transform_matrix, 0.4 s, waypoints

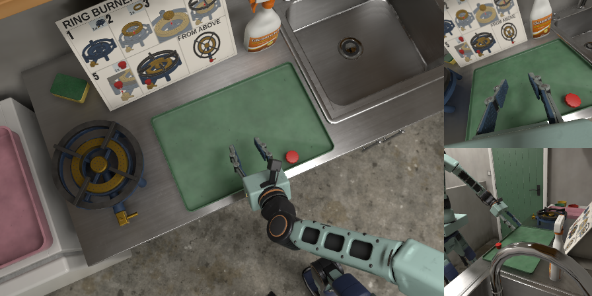R 612 -33 1024, 76 -19 -62, -26 -97 -2, 56. Base. Camera 467 139 1983, 18 -12 -98, -55 -84 0
matrix: 0.592 -0.261 0.763 0.612 -0.176 -0.965 -0.194 -0.033 0.787 -0.019 -0.617 1.024; gripper: 0.056
base: 0.000 0.000 0.000

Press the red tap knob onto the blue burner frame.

matrix: 0.528 -0.506 0.682 0.526 -0.312 -0.863 -0.399 -0.137 0.790 -0.002 -0.613 1.001; gripper: 0.053
